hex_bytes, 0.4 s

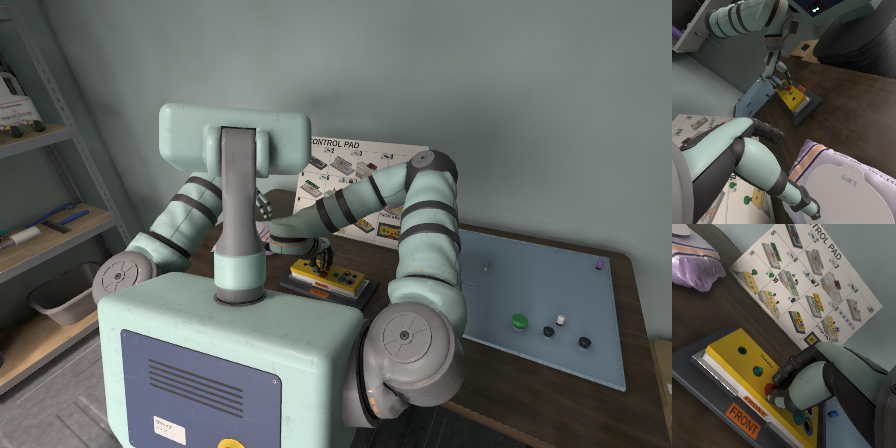R -83 524 659, 2 100 7, 51 -7 86, 10, tips 13 26 104, 18 48 106, 4 49 106. L -285 464 864, 0 100 0, -88 1 47, 81, tips 13 10 103, 18 -89 104, 3 -90 105. Base. Camera 1342, -5 52 85, 100 9 0

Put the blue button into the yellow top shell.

7FC80D78B800800800C4D7FF7EE8017FF8547F28008497F3800800800800800800000800800800800800800800800800800800800
